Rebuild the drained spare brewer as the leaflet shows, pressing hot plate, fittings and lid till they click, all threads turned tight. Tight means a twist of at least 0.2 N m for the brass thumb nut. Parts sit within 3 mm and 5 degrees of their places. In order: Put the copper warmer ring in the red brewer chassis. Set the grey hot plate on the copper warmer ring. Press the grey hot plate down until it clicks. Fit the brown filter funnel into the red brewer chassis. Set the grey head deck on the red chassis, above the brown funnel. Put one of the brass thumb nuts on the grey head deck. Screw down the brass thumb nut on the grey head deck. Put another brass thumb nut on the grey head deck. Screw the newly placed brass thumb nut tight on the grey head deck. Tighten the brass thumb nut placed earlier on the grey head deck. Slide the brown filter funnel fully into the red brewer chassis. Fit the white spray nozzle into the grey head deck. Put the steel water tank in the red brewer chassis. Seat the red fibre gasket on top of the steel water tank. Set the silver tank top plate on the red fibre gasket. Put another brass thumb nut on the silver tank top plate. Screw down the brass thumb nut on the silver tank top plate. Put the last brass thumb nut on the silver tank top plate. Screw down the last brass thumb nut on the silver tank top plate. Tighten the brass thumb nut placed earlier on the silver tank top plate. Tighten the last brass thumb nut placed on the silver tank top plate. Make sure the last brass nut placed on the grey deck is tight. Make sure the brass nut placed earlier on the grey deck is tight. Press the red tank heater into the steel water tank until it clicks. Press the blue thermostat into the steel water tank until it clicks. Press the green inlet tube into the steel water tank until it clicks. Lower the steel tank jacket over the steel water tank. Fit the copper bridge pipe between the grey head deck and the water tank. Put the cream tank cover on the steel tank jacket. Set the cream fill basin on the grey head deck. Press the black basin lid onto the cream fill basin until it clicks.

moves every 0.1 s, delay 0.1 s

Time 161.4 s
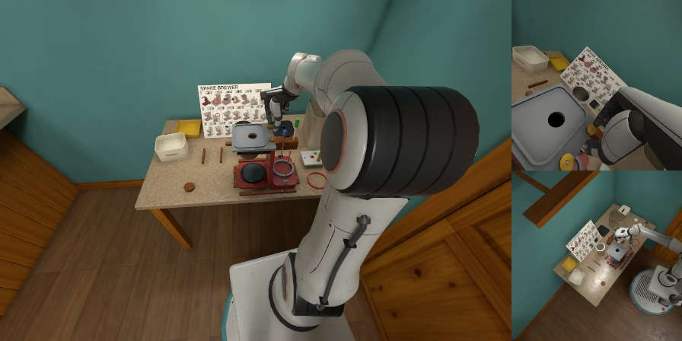C550 R520620414501600501467500594017t522539677i521593678m509561605r486557594l469555585e535531284

hold
hold
R505500500
R509500503
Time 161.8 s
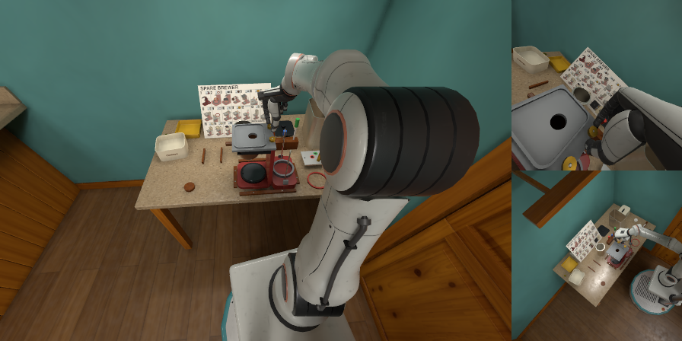C550 R519620414501600501467500594017t522539677i522594678m509561605r486557594l469555585e535531284

R508499510
R502499514
R492500507
R483500497501500500500
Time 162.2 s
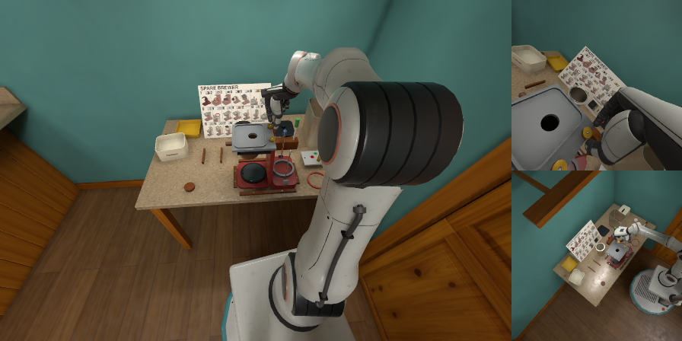C550 R521620418501600500467500594017t522539677i522594678m509561605r486557594l469555585e535532287

R479499491
R479500489
R490500482t503503500
R505499476t501501500
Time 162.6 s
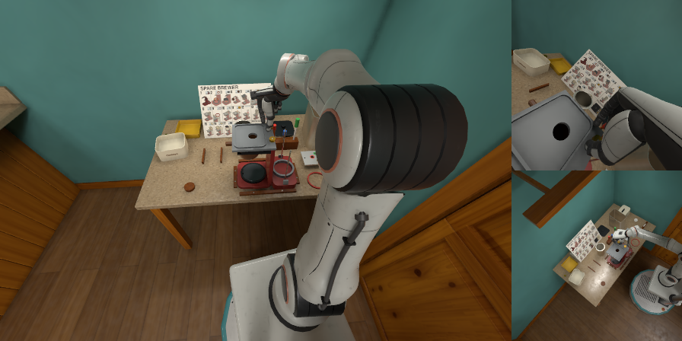C550 R513621415501600501467499594018t521538677i522594678m509562605r486557594l469555585e534532285

R515498484m499500500
R520500496t499500500
R523500506
R525501510i499496500
